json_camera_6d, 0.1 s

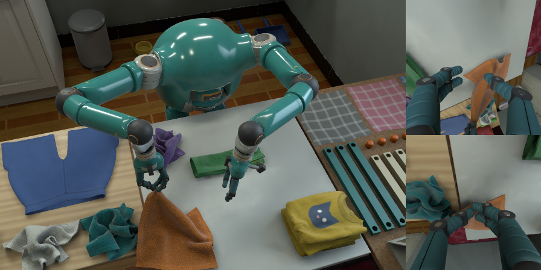R -153 165 1225, 9 74 67, 96 -25 15, 0, tips 0 -6 143, 12 4 144, -12 9 146. L 82 178 1225, -23 78 58, -7 58 -81, 40, tips 0 29 145, 12 -28 147, -12 -28 147. Base. Camera 1993, 2 -61 -79
{"right": {"position": [-0.153, 0.165, 1.225], "rotation": [-0.275, -0.629, 0.727, 0.957, -0.251, 0.145], "gripper": 0.000, "thumb": [0.000, -0.006, 0.143], "index": [0.012, 0.004, 0.144], "middle": [-0.012, 0.009, 0.146]}, "left": {"position": [0.082, 0.178, 1.225], "rotation": [0.970, 0.228, 0.078, -0.073, 0.585, -0.808], "gripper": 0.040, "thumb": [0.000, 0.029, 0.145], "index": [0.012, -0.028, 0.147], "middle": [-0.012, -0.028, 0.147]}, "base": [0.000, 0.000, 0.000]}

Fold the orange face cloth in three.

{"right": {"position": [-0.156, 0.158, 1.230], "rotation": [-0.273, -0.628, 0.728, 0.957, -0.254, 0.140], "gripper": 0.000, "thumb": [0.000, -0.004, 0.143], "index": [0.012, 0.005, 0.145], "middle": [-0.012, 0.005, 0.144]}, "left": {"position": [0.079, 0.176, 1.229], "rotation": [0.960, 0.278, -0.044, -0.199, 0.563, -0.802], "gripper": 0.032, "thumb": [0.000, 0.025, 0.145], "index": [0.012, -0.022, 0.147], "middle": [-0.012, -0.023, 0.147]}, "base": [0.000, 0.000, 0.000]}
